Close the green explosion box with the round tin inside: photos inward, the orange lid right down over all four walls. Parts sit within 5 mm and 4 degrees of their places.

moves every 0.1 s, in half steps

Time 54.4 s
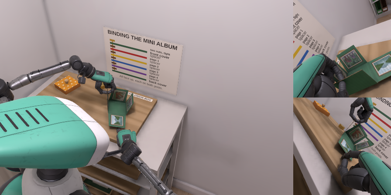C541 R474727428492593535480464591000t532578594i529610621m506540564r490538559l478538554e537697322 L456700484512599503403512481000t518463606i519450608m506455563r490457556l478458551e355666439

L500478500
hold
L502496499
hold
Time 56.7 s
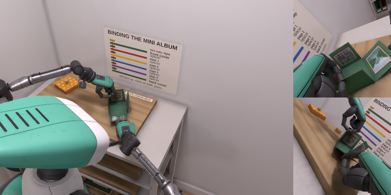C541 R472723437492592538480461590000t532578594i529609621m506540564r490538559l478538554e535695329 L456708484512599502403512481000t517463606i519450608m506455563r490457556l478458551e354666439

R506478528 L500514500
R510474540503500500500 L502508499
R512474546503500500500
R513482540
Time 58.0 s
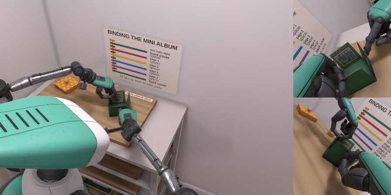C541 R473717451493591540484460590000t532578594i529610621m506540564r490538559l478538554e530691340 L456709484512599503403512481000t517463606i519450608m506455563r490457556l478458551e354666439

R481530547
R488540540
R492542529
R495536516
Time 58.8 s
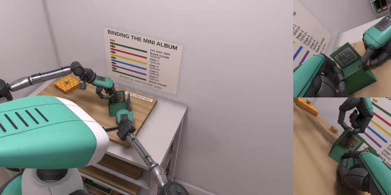C541 R469727460494591540486459590000t532578594i529611621m506540564r490538559l478538554e523696346 L456709484512599503403512481000t517463606i519450608m506455563r490457556l478458551e354666439

hold
hold
hold
Ri500497501
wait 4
R502484496
R504468489
R505458481
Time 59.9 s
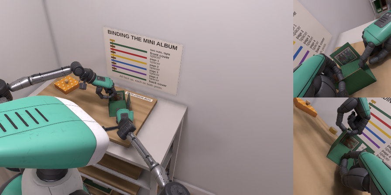C541 R470724459494591540486459590000t532578594i529609622m506540564r490538559l478538554e524695345 L456709484512599503403512481000t517463606i519450608m506455563r490457556l478458551e354666439

R507460472i500501500
R505466464e529484478
R506476458
R505484464
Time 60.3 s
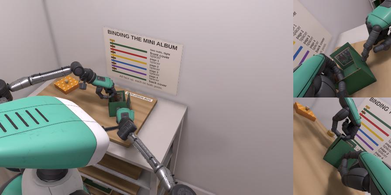C541 R471718452494591540486459590000t532578594i529610622m506540564r490538559l478538554e529692341 L456709484512599503403512481000t517463606i519450608m506455563r490457556l478458551e354666439

R504488472
R502492486
R501498494
R500500500
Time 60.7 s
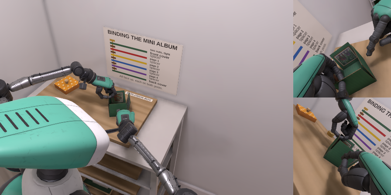C541 R472716448494591540486459590000t532578594i529610622m506540564r490538559l478538554e531692338 L456709484512599503403512481000t517463606i519450608m506455563r490457556l478458551e354666439

hold
hold
hold
R501500502
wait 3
R502492483497498500500 Lt500496498i501505497
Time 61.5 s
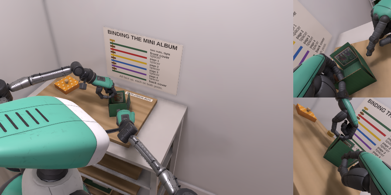C541 R472716448494591540486460590000t532578594i529610622m506540564r490538559l478538554e531692338 L456709484512599503403512481000t517463606i519450608m506455563r490457556l478458551e354666439

R504480466494498499500 Lt500501500i500501500
R507464457492500499500 L497502500i500499500
R506454452489500499500 L499498498t500502500i500498501
R506444455486500498500 L500484500t500502500i499497501
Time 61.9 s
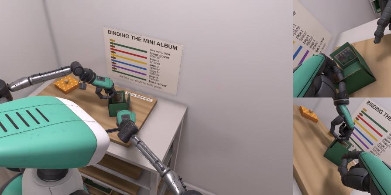C541 R473709438495594534485465593000t532578594i529610622m506540564r490538559l478538554e535688335 L456709484512599502403512481000t517465606i519449608m506455563r490457556l478458551e354666439

R504442462483500498500 L500466500t500503500i499497501
R502452473486500498500e510456503 L500454500t500508501i498488500m500500502r500501504l500501503
R501470482490500500500e507468502 L500452500t499513501i498485500m500503505
R503484490 L500458500t499511501i498485499m500502508r500502507l501502506
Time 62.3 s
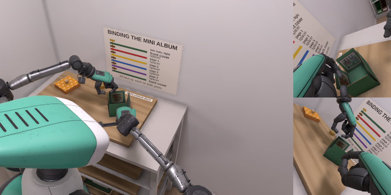C541 R474701433496596526485474595000t532578594i529610622m506540564r490538559l478538554e537680335 L456700484512599503403512481013t517475606i517436609m506456566r490458559l478459553e355666439

R502494496497500500500 L500472500t500506501i499491499m500500506l501501503
L500484500t501500500m500500506r500500504l500500502
Lt501498500m500500504r500500502l500500502
Lr500500502
Lm500500502
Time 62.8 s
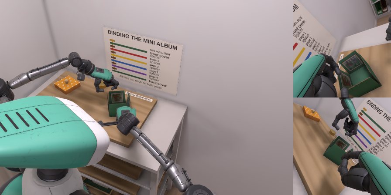C541 R474700433496597525485474595000t532578594i529610622m506540564r490538559l478538554e538679335 L456697484512599502403512481018t517476607i517430608m506457574r490459565l478460558e355666440

Lr500500502l500500502
Lr500501501
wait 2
L502498499
hold
Ll501501500
L500500500
Lt500501501i500499502
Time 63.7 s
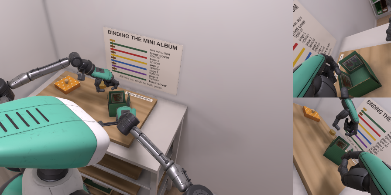C541 R474700433496597525485474595000t532578594i529610622m506540564r490538559l478538554e538679335 L456697484512599502403512481017t517476607i517430608m506457574r490460566l479461559e355666440

Lt500506508i500492510m499499511
Lt502518516i502478517m498490532
Lt499526516i502470514m499462547
Lt500528509i505474506m501440539
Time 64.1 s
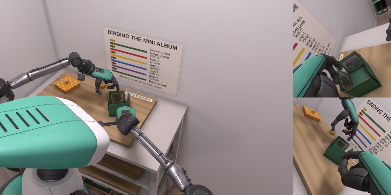C541 R474700433496597525485474595000t532578594i529610622m506540564r490538559l478538554e538679335 L456697484512599502403512481062t518497624i518402625m504437616r490460566l479461559e355666440

Lt498520501i506487500m501454520
Lt498510498i505495499m502473502
Lt498504499m501488499
hold
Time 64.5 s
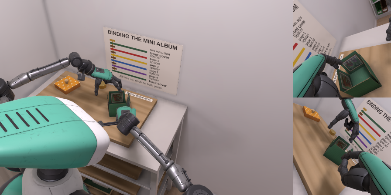C541 R474700433496597525485474595000t532578594i529610622m506540564r490538559l478538554e538679335 L456697484512599502403512481096t515512623i524394624m507396625r490460566l479461559e355666440

Lt499501500
hold
L498500504t500492501i500504501m500504500
L495502519503500500500t500489501i500509501m500510500
L489504539506500501500t500496501i500504501m500504500
